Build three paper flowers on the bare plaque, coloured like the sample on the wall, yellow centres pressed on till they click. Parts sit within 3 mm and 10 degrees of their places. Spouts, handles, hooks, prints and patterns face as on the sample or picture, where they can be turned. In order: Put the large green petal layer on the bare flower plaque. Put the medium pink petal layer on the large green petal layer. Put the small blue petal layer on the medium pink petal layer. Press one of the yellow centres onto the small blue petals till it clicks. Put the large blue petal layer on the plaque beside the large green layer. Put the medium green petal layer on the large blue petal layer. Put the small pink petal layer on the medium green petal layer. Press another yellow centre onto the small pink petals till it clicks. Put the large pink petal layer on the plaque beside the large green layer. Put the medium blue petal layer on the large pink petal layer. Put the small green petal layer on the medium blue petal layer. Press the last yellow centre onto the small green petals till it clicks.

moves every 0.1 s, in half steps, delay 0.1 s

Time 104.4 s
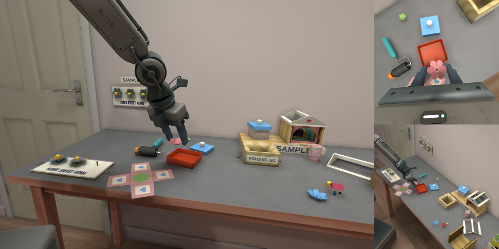C515 R485551383525590536581500442051e420437320

R387500500498480501500
R389500499498478501500
R389502499501476502500
R390506501501474502500
R390508501500474500500
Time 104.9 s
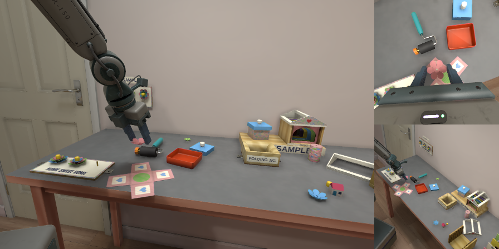C515 R457551383518590539591500459051e412433310

R392514502500476500500
R400520501500476500500
R420526501500480500500
R437532500502484499500
R459534500503490501500
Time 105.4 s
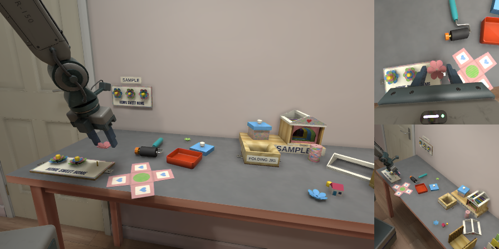C515 R432556383510590542598499478051e411433309

R478532499501494502500
R490524502
R494518500
R498512501500498500500
R500508500
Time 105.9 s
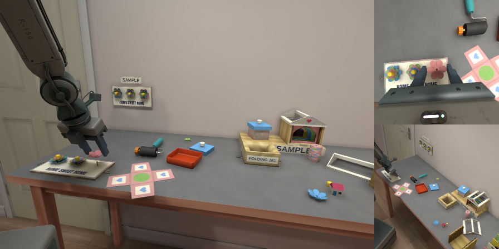C515 R428563383508590543598500482051e420434314

R498504501
hold
hold
hold
R499502498
R498506496
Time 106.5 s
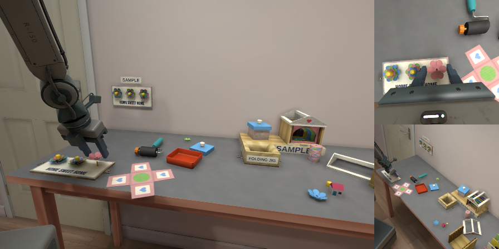C515 R428564383508590543598500482051e421434314

R498508496
R499510498
R499512498
R500512500
R500512500
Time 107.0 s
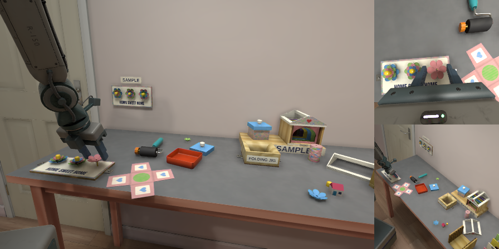C515 R427567382508590543598500482051e424436317

R500512500
R500514500
R500512500
R500508500
R500504500
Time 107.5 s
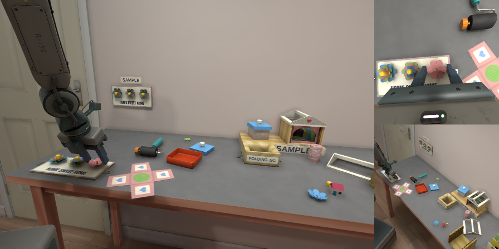C515 R427570382508590543598500482051e427437319

hold
hold
hold
R500500500500500500512
hold
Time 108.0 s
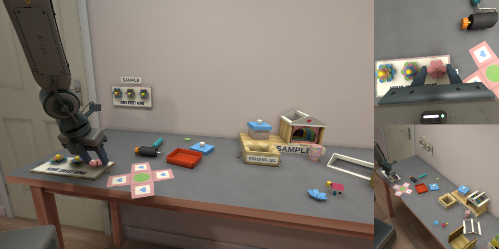C515 R427570382508590543598500482052e427437320

R500498500
hold
hold
R500496500
R500490500
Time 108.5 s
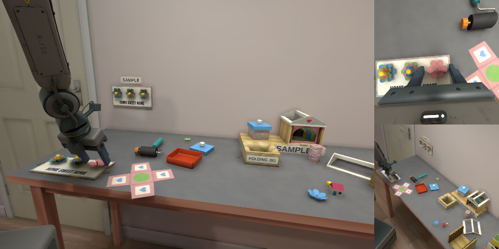C515 R427570382508590543598500482063e427437319

R500482500
R502474499
R504464498500502500500
R506460498
R512464497500504500500
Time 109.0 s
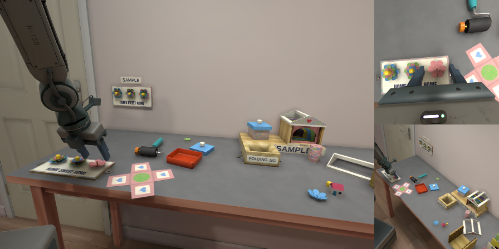C515 R428563382508590543598500481063e418434312

R523470497500506500500
R530474494498506501500
R532474493498508501500
R550474490498512501500
R580474484500520500500
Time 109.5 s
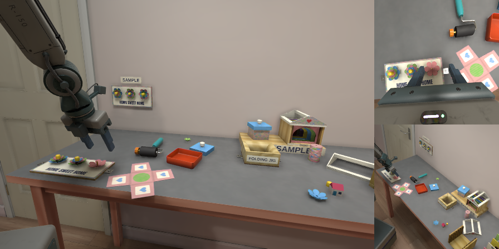C515 R434556381510590542597500477063e411432306

R607478477500526500500
R615484475498528501500
R615492475497526499494
R616496477499526498500
R615500475501524497500
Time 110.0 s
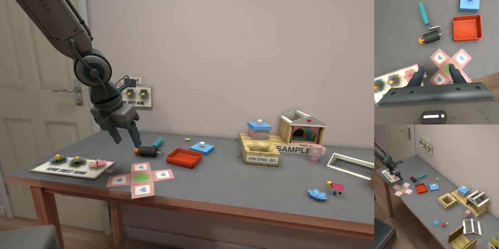C515 R461551375518591538590500456057e415432307

R616500477502524499500
R615502475502524499500
R615500475501522497500
R615500475501520497500
R615498475501518497500
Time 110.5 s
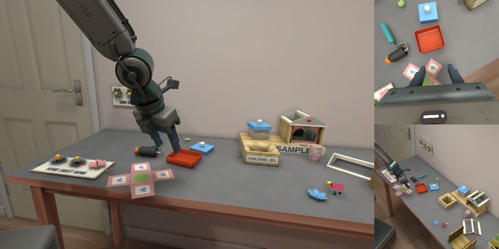C515 R491551369527590535579500439057e424436317

R614500476501518497500
R614500476503516497500
R614500476502514499500
R615498475502514499500
R614498476501514497500
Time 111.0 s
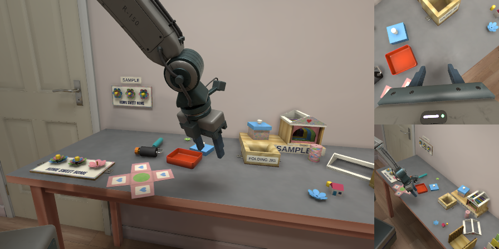C515 R520551363532589532569501428057e438443327

R614498476501512497500
R614500476499510498500
R614500476500510500500
R614502476502510499500
R613504474501508497500
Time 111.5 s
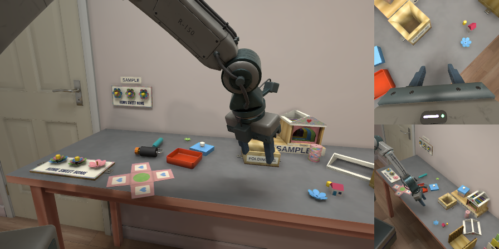C515 R550551357536589528562500421057e455455334

R611514475501506497500
R608524478500506500500
R598534480500506500500
R578546484
R554548488501502497500
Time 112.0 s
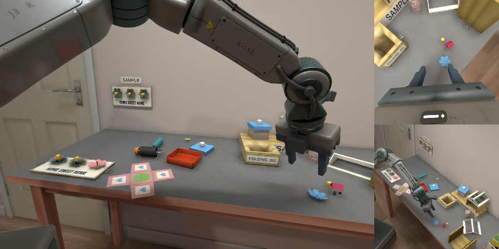C515 R577557351537589526557500418057e475471334

R530548494
R513538499
R504528498
R502516499
R500508500
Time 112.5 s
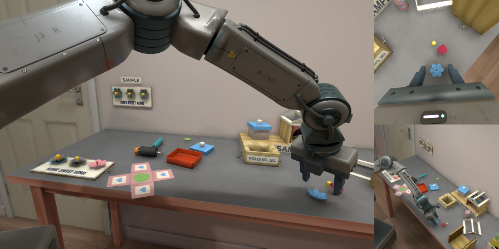C515 R583567350538589527557500418057e481478334

R498504501
hold
hold
hold
R497504499
R496512500
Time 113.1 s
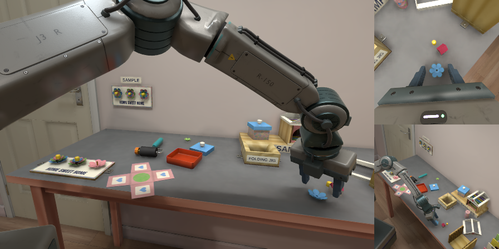C515 R582568350538588527557500418057e480478334

R496516502
R500516500
R500514500
R500512500
R498508501
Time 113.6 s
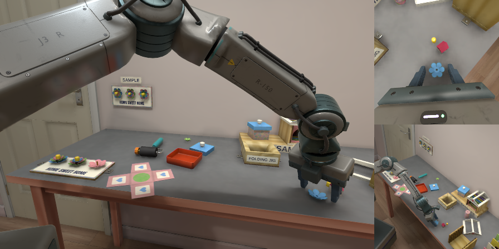C515 R582572350538588527557500418057e481479334

R500504500
hold
hold
R500498500
R500496500499500498487
hold
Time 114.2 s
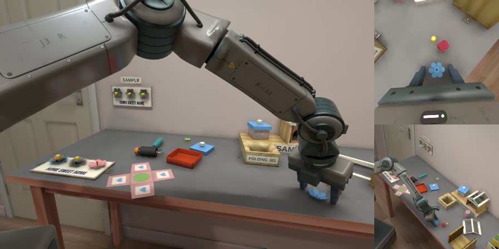C515 R582573350538588527557500418057e481479334

hold
hold
hold
hold
hold
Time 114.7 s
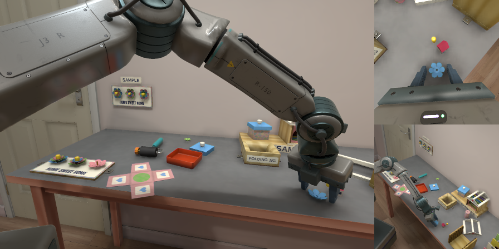C515 R582573350539588526557499418044e481479334

hold
R500500500500500500497
R500498500
R500498500
R500494500
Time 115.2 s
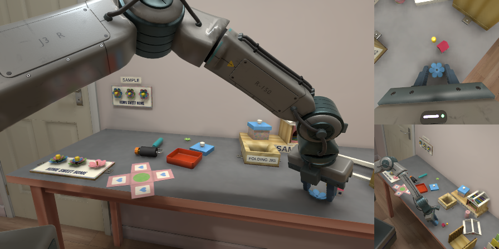C515 R582572350539588526557499418041e481479334

R500488500
R498480501
R498472501
R492460501
R484448503501498502500
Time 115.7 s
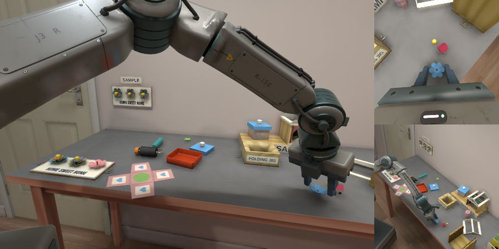C515 R581567350539588526557500418041e479476334

R464440507501494502500
R443440513500492500500
R417448520500488500500
R399460523500486500500e423430498
R388476523500482500500e423434491
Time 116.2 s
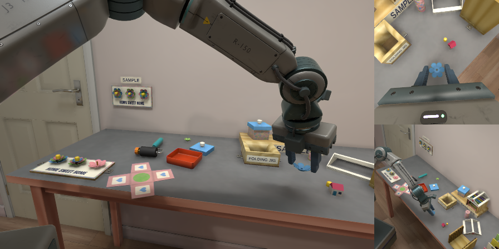C515 R565553354536588530563500423041e465461333

R385486525500482500500
R383494525500480500500
R383498525500480500500
R383500525499478503500
R383502525499476503500
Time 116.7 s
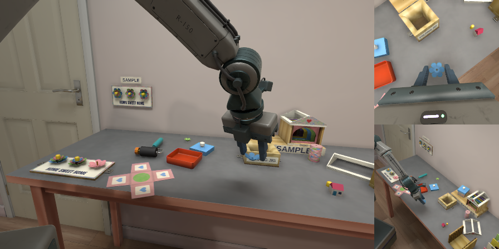C515 R535551360531588536576500435041e447446327

R385502525500476500500
R385500525500476500500
R383500525499474503500
R383500525499472503500
R383500525498472501500
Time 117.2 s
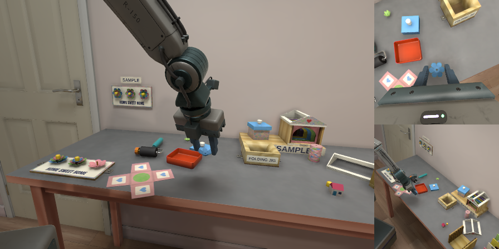C515 R505551366522588541589500454041e434437316

R383500525498470501500
R383502525498468501500
R383500525499466503500
R382500524498466501500
R381500526498464501500
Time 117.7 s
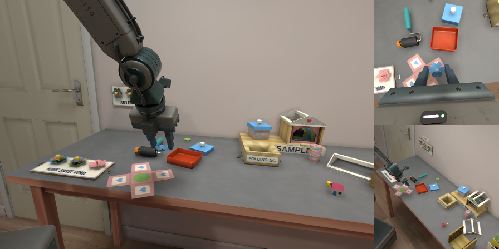C515 R475551373509589545598499480041e425433307

R381502526500464500500
R383502525501462502500
R382506524501462502500
R385510525501462502500
R395518523503466501500
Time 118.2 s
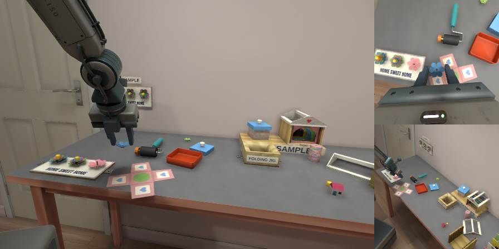C515 R444552379494589545599500514041e420431304

R409524521503470501500
R431530516503476501500
R448534511501482502500
R470532506501488502500
R484528504
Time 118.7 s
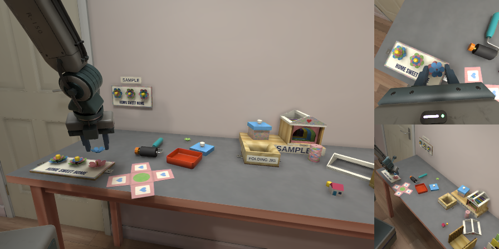C515 R428560383485588544595500533041e419434312

R494522502
R498518501500500500500
R500510500
R500506500
hold
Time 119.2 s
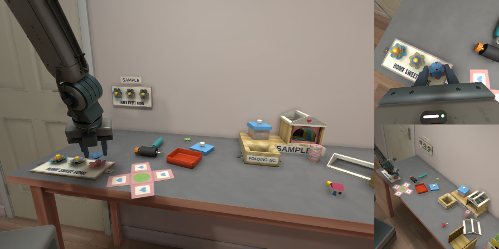C515 R427564383484588544594500534041e420435316

R500502500
hold
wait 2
R501500497
R502502495
R502506495
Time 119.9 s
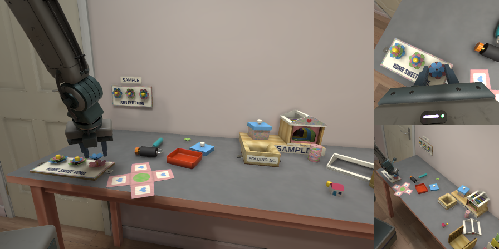C515 R427564383484588544594500533041e420435317

R501508497
R500510500
R500508500
R500510500
R500510500
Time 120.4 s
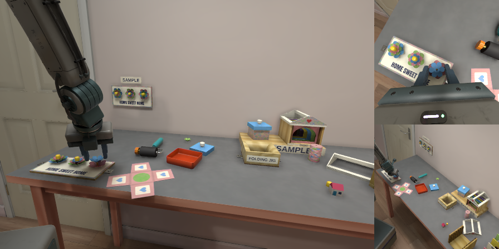C515 R427566382484588544594500534041e420436319

R500510500
R500508500
R500506500
R500504500
hold
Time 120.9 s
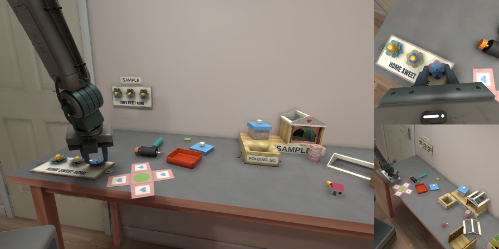C515 R427569382484588544594500534041e420437321

R502502499
hold
hold
R500498500500500500513
hold
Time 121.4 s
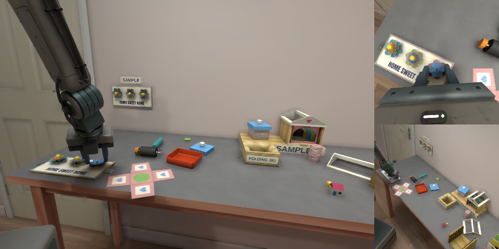C515 R427569382484588544594500534043e420437321

R500496500
R500492500
R500484500
R500478500
R502464504
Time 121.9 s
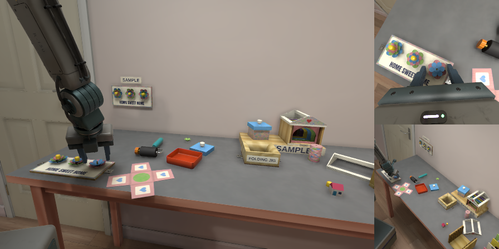C515 R427567382484588544594500533054e420436318

R508452508500502500500
R525446522500506500500
R543450540497512499500
R564460560497516499500
R578470571497518499485
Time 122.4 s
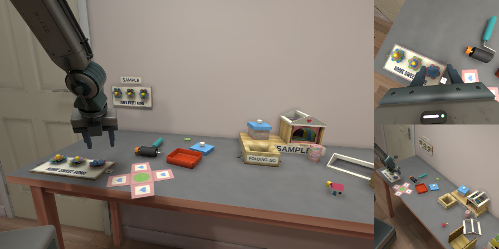C515 R433555389487589544596500528054e419434312

R585480579497518499500
R586488581497518499500
R584496582498518501500
R585498579498516501500
R586500581499514498500
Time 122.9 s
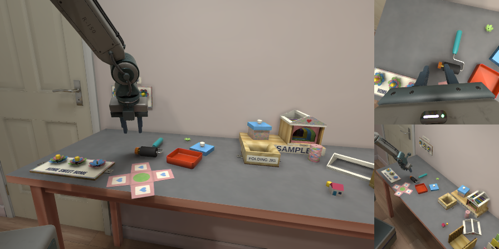C515 R455551409494590544599501513039e422442329

R586498581499514498500
R585500579499512498500
R585500579498512501500
R585504579498512501500
R586508581497512499500
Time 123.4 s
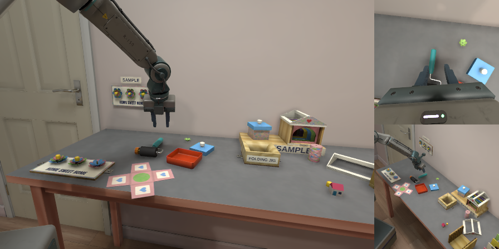C515 R477551429499591542600501502039e428456348

R584518580499510498500
R579528575499510498500
R568540563500508500500
R551548548
R530548531502502499500
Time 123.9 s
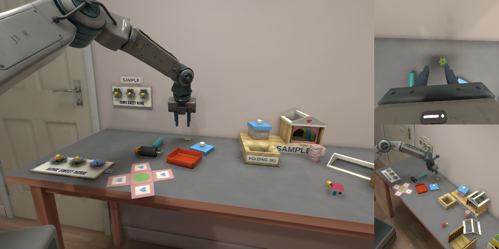C515 R496558448503592540600500493039e440479362

R516544517502502499500
R505532507
R503522501
R500510500
R500506500
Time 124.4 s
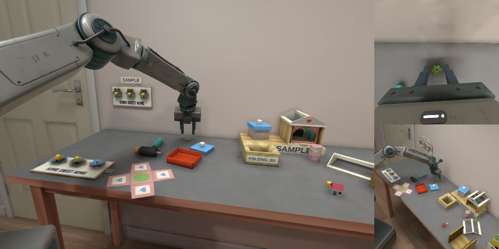C515 R499567451503591540600500493039e443484364

hold
hold
R500500500
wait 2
R499506498500502500500
R499512498
